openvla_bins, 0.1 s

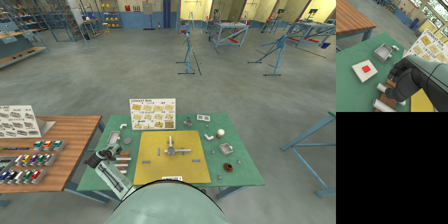R -394 327 841, 1 71 71, -2 -71 71, 28, tips 19 32 149, 31 79 150, 8 80 150, -13 48 80. Base. Head 0 45. Camera 891, 0 -71 -71

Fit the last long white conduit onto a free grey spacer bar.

127 133 132 128 128 128 62 128 128 128 128 128 128 128 128 128 128 128 128 128 128 128 128 128
